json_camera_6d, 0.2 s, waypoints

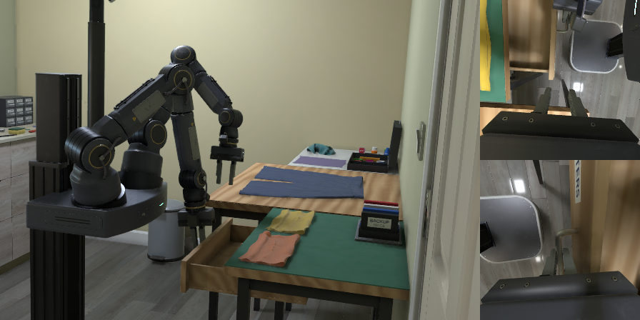R -131 278 1859, 9 99 13, 97 -5 -25, 12. L -54 75 2044, -9 100 -1, -96 -9 25, 34. Base. Camera 1305, 5 -99 -16
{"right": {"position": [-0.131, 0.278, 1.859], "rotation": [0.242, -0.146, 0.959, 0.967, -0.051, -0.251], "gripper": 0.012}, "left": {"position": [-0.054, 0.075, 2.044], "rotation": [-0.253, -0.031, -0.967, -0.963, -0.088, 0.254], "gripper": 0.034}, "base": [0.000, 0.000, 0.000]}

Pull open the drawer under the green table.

{"right": {"position": [-0.178, 0.275, 1.871], "rotation": [0.251, -0.147, 0.957, 0.968, 0.061, -0.244], "gripper": 0.000}, "left": {"position": [-0.054, 0.075, 2.043], "rotation": [-0.253, -0.031, -0.967, -0.963, -0.088, 0.254], "gripper": 0.034}, "base": [0.000, 0.000, 0.000]}
